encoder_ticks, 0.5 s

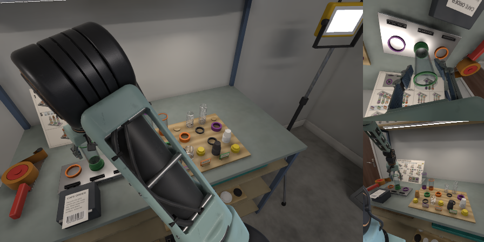R joints -41 34 -18 98 24 28 -21, 576 286 139, 33 19 -93, -50 87 0, 70. Torso joints 396. Base. Camera -1 104 691, 71 -27 -65, -36 -93 0
1583,2440,1841,3165,2318,2370,1808,70,396,0,0,2048

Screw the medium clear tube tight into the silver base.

1581,2553,1784,2857,2250,2783,1903,70,396,0,0,2048
